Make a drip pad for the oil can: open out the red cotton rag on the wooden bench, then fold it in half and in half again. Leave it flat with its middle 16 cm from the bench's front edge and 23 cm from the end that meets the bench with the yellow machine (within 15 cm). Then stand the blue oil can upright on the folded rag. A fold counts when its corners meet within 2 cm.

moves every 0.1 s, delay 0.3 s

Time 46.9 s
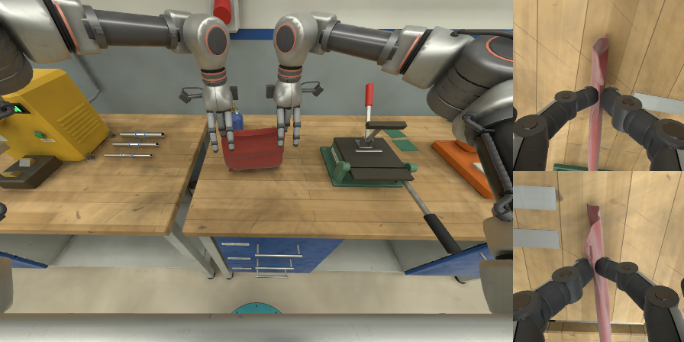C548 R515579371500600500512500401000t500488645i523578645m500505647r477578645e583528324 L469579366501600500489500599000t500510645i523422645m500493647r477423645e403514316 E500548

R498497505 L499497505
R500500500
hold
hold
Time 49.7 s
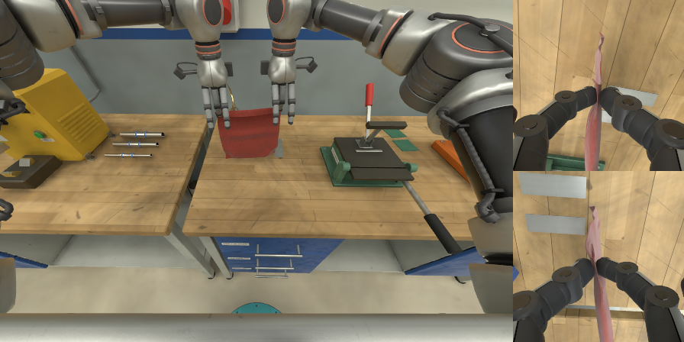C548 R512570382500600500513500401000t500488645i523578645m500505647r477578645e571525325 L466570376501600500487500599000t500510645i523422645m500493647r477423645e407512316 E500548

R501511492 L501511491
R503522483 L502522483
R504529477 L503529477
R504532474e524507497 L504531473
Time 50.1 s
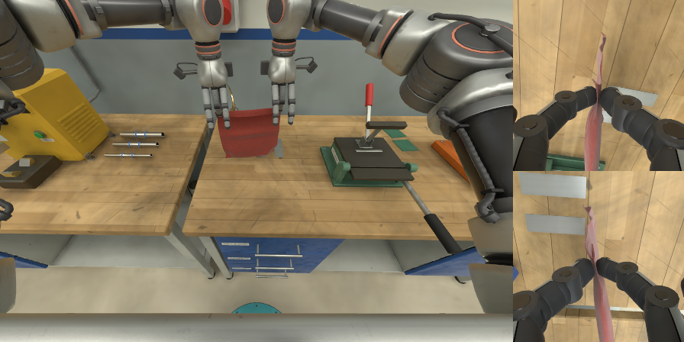C548 R512571382500600500513500401000t500488645i523578645m500505647r477578645e572525325 L466571376501600500487500599000t500510645i523422645m500493647r477423645e407512316 E500548

R504532472e522507497 L503532472
R504531471 L503532471
R504531470 L504531471
R504530470 L504530471
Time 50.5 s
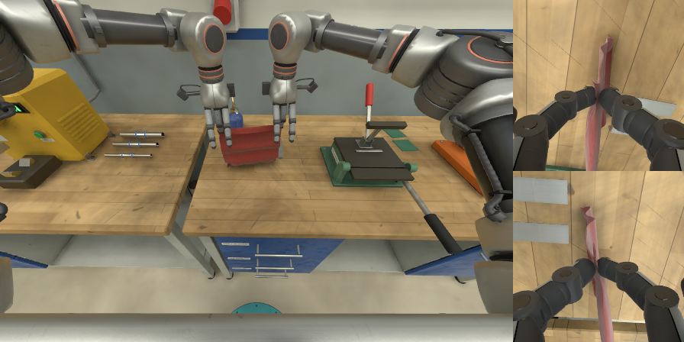C548 R514583373500600500513500401000t500488645i523578645m500505647r477578645e581529325 L467582366500600501487499599000t500510645i523422645m500493647r477423645e402514315 E500548

R504530471 L504530470e497503500
R504530470 L504530470
R504530469 L504529470
R504529469 L503529470
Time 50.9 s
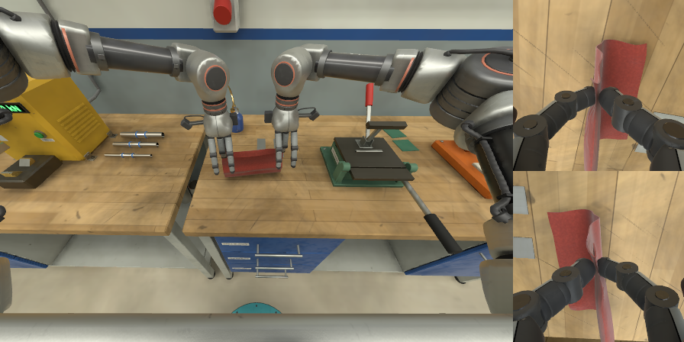C548 R515596360500600501513501401000t500488645i523578645m500505647r477578645e590533323 L469596354501600501487499599000t500510645i523422645m500493647r477423645e398517315 E500548

R504529470 L503529469
R504529470 L504529469
R504528471 L504528471
R504525473 L504526472
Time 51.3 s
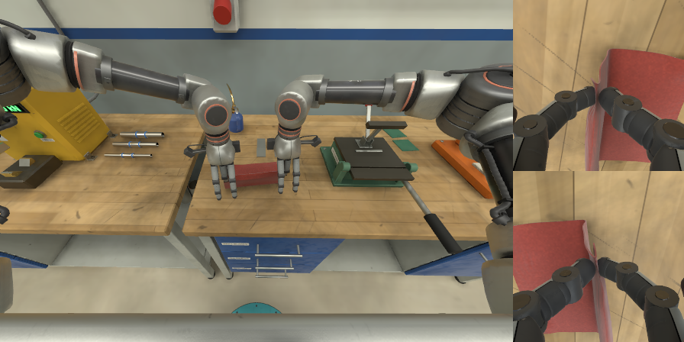C548 R517609346500600500513500401000t500488645i523578645m500505647r477578645e596538322 L471609340501600501487499599000t500510645i523422645m500493647r477423645e398519316 E500548

R503520477 L503521477
R502516482 L502515483e509502504
R501508491 L501508490
hold
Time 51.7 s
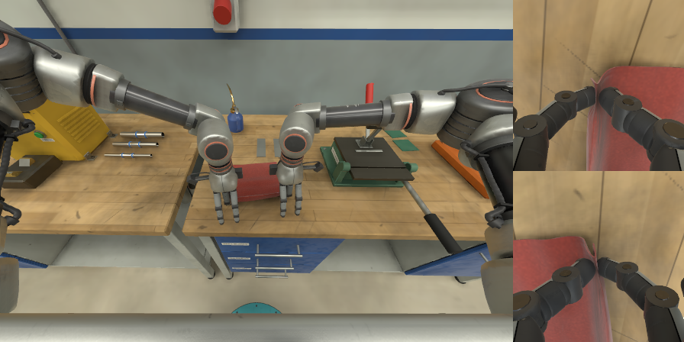C548 R519622333500600500513500401000t500488645i523578645m500505647r477578645e599544322 L473622327501600501487499599000t500510645i523422645m500493647r477423645e401522319 E500548

R500500500
hold
hold
Lm500520490r500499500
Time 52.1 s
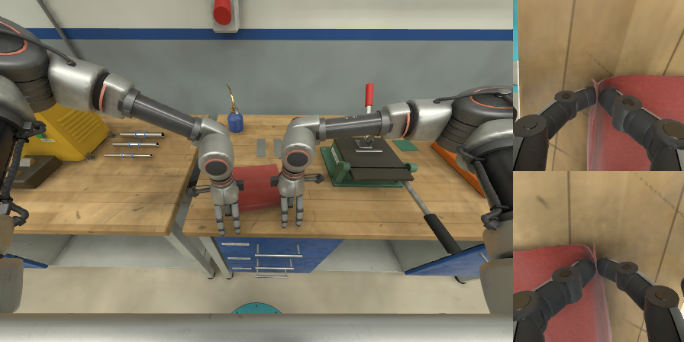C548 R520626329500600500513500401000t500488645i523578645m500505647r477578645e599546322 L473626322501600501487499599000t500510645i523422645m500493647r477423645e403523320 E500548

Rt500506497i500506497m500488493r500506497 Lt500495497i500493497m500511494r500493497
Rt500493500i500515491m500508498r500515491 Lt500509499i500486492m500493498r500486492
Rt500484500i500519489m500521499r500519489 Lt500519500i500481489m500481500r500482489
Rt500481501i500516489m500524500r500516489 Lt500521500m500478500r500484489
Rt500485501i500512491m500519501r500512491 Lt500516501i500488492m500483501r500486490
Rt500493500m500509500 Lt500508500i500492493m500492500
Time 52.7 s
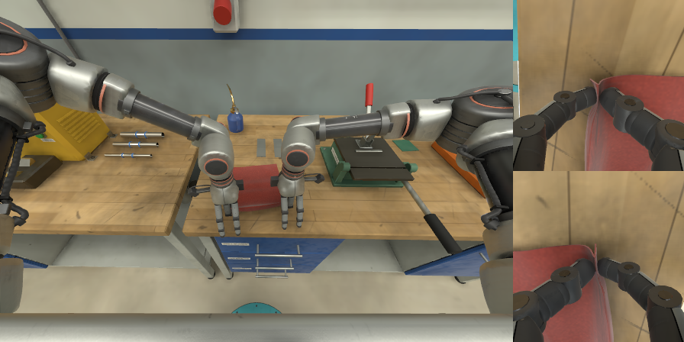C548 R520626328500600500513500401002t500487644i523586641m500507646r477586641e600546322 L473626322501600501487500599003t500512644i523414641m500491645r477414641e403523320 E500548

Ri500507494m500502500r500507494 Lt500502500m500498500
Ri500504496r500504496
Ri500504497r500504497 Li500496496
Ri500501499r500501499 Li500496496
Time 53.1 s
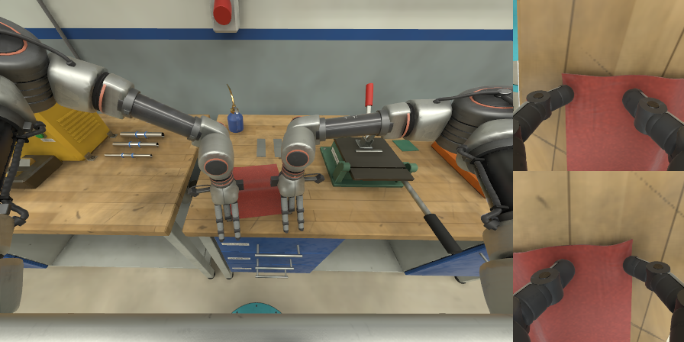C548 R520626329500600500513500401039t500471645i523599633m500528647r477599633e599546322 L473626322501600501487500599040t500530645i523400632m500472646r477398629e403523320 E500548

hold
hold
Ri500501499r500501499
hold
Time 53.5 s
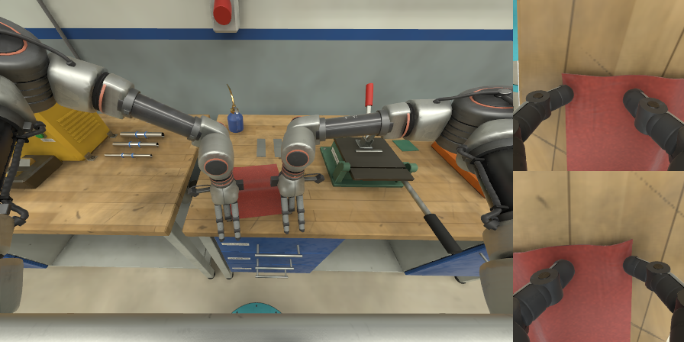C548 R520626329500600500513500401039t500471645i523603629m500528647r477603629e600546322 L473626322501600501487500599040t500530645i523401632m500472646r477397629e403523320 E500548

hold
R500499500 L500498500
R501491501 L499491501
R502481504 L497482503
R502474509e503483496 L495474508
R502471515 L494470513
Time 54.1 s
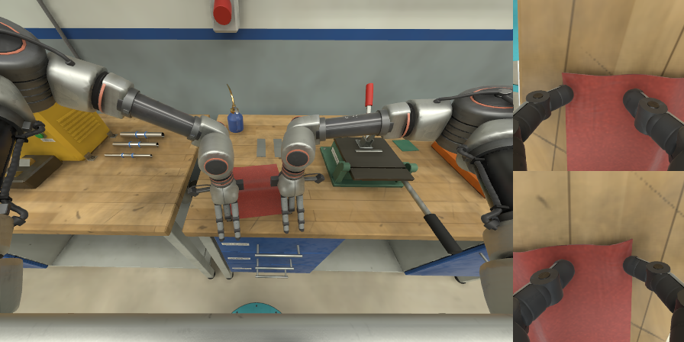C548 R520625328500600500513500401039t500471645i523601631m500528647r477601631e599546322 L473625322501600500487500599040t500530645i523401632m500472646r477397629e403523320 E500548

R502472523 L491472521
R502477530 L491477529
R501483534 L491483534
R501488534 L491488533e497499499
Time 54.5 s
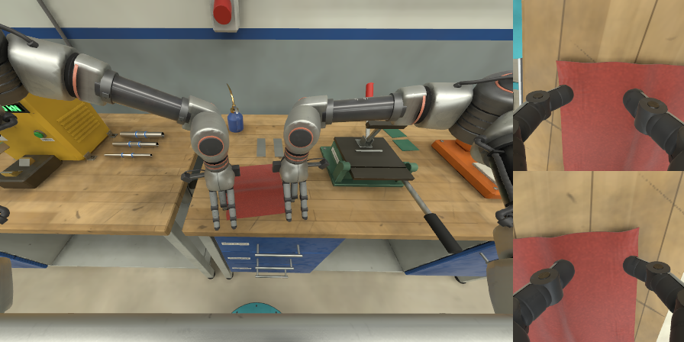C548 R521613334500600500513500401039t500471645i523601631m500528647r477601631e601539321 L471613327501600501487499599040t500530645i523401632m500472646r477397629e398518316 E500548

R500494521 L494494520
R500498506
L500500500
hold
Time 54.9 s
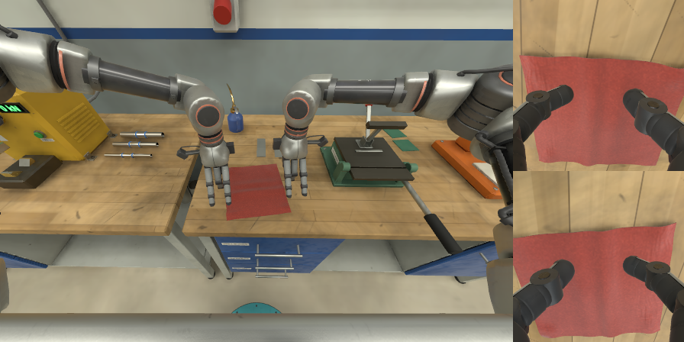C548 R521607348500600499513499401039t500471645i523601631m500528647r477601631e599537320 L467607340501600500487500599040t500530645i523401632m500472646r477397629e394518314 E500548

R498503500t500503500m500497500 L502502501t500498500i500496497m500502500
R490514501t500505500m500495500 L509514503t500495500m500504500
R483527502500499499500m500495500 L516526504500499501500m500504500
R485533503t500505500m500495500 L515533504t500495500m500504500
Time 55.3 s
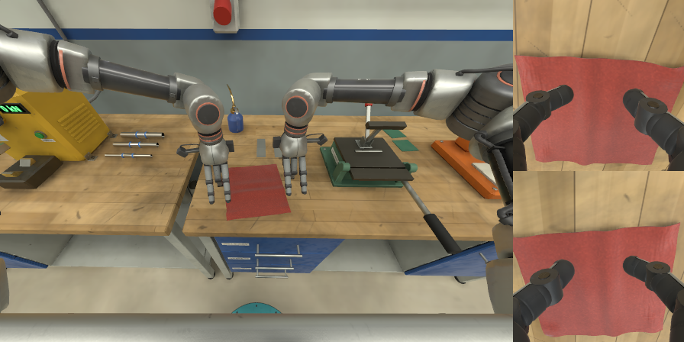C548 R521607348500600500513500401039t500471645i523601631m500528647r477601631e599537321 L467607341501600500487500599040t500529645i523401632m500472646r477397629e394518314 E500548

R489533502t500503499i500501499m500495498r500501499 L511533504t500499500m500501500
R494528500501500501500t500501500m500498500 L505528502t500496499i500502501m500507498r500501501
R498522499t500503499m500495499 L501522500500500500500t500498500i500500499m500501500r500501500
R500517499t500507498i500499501m500490497r500499501 L500516499t500497499i500501500m500504499
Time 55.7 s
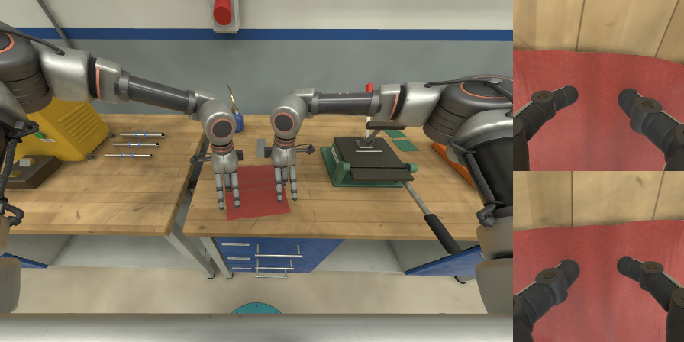C548 R515618349501600500514499401028t500476645i523601631m500522647r477601631e593542324 L472618342499600500486500599031t500525645i523398629m500476646r477397629e401523319 E500548

R500512500t500501500i500502498m500499500r500502498 L500512500t500493498i500502502m500509497r500502502
R500507500t500499501m500504501 L500507500t500499500i500499500m500501500r500498498
Lt500496499i500500501m500506499r500498498
Rt500496502i500503497m500507503r500503497 L500501499t500494499i500506505m500508498r500502502
